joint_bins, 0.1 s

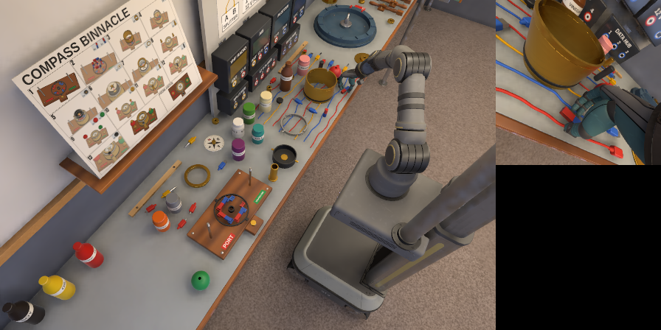R joints 58 47 -2 85 44 33 -79, 381 -408 15, -12 3 -99, 96 -24 -12, 24, tips 13 21 105, 20 57 105, 5 58 105. Torso joints 526. Base. Camera 165 735 1069, 28 -45 -85, -83 -55 1

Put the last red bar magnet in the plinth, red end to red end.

128 128 128 128 128 128 128 63 128 131 128 128 127 128 128 126 128 128 128 128 128
